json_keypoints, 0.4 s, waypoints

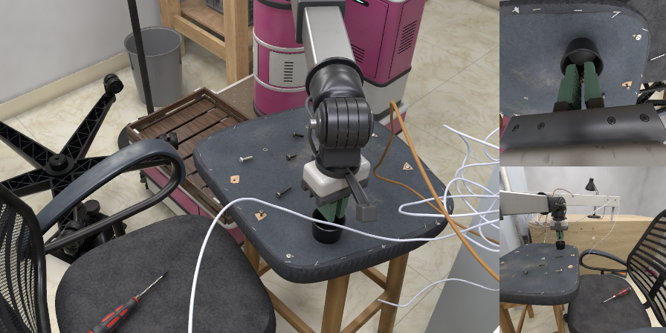R 517 669 731, 0 -1 -100, 97 -22 0, 9. Camera 1015 1031 1399, -48 -55 -69, -75 67 -1
{"arm": {"points": [516.3, 669.3, 850.6, 502.7, 671.9, 730.6, 530.6, 665.5, 730.7]}}

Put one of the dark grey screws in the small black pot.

{"arm": {"points": [516.1, 671.2, 849.8, 506.6, 673.2, 729.8, 526.2, 668.7, 729.8]}}
